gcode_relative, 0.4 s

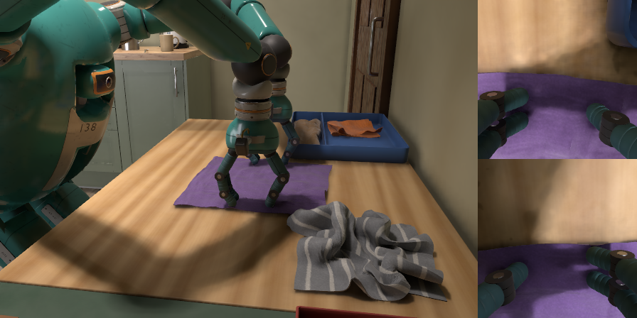R 530 -193 20, -2 0 -100, -100 3 2, 49, tips 0 -34 145, 12 32 147, -12 32 146. L 540 31 21, -2 1 -100, 100 -4 -2, 49, tips 0 34 145, 12 -32 146, -12 -33 147. Base. Camera 626 -845 318, -17 93 -32, 98 18 -1

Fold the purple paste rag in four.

T1 G91 G1 X-2.7 Y-0.3 Z-5.5 A0.0 B0.0 C0.0 S22.8
T1 M100 (thumb) 0.0 18.6 -4.1
T1 M100 (index) 0.0 -14.0 -3.1
T1 M100 (middle) 0.0 -12.8 -3.3
T2 G91 G1 X-3.6 Y0.7 Z-5.1 A0.0 B0.0 C0.0 S25.4
T2 M100 (thumb) 0.0 -15.8 -4.3
T2 M100 (index) 0.0 12.3 -3.1
T2 M100 (middle) 0.0 12.3 -3.1
